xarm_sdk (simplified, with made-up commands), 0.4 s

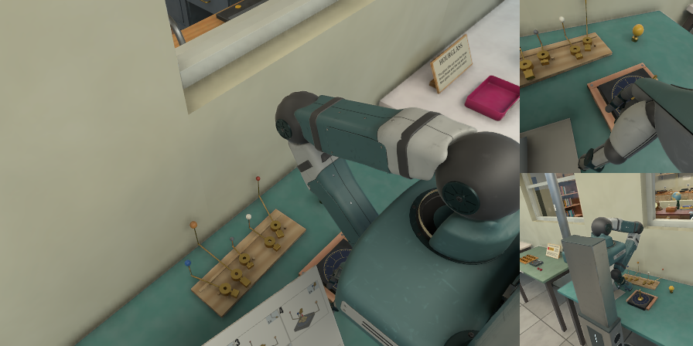R 228 27 90, 15 52 -84, 58 -74 -35, 52, tips 15 -1 125, 15 89 125, 6 44 75. Base. Camera -6 458 1062, 49 -46 -74, -71 -71 -3
arm.set_servo_cartesian([228.3, 26.9, 90.2, -157.6, -24.4, 28.6])
arm.set_gripper_position(464)
arm.move_thumb(15.4, -1.2, 124.5)
arm.move_index(15.1, 88.7, 125.3)
arm.move_middle(6.0, 43.7, 74.6)
base.move(0.0, 0.0, 0.0)

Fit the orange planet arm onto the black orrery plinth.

arm.set_servo_cartesian([281.9, -17.5, 88.1, -169.7, -19.3, 43.6])
arm.set_gripper_position(338)
arm.move_thumb(15.4, 10.4, 124.6)
arm.move_index(15.1, 81.7, 125.5)
arm.move_middle(6.0, 43.8, 74.2)
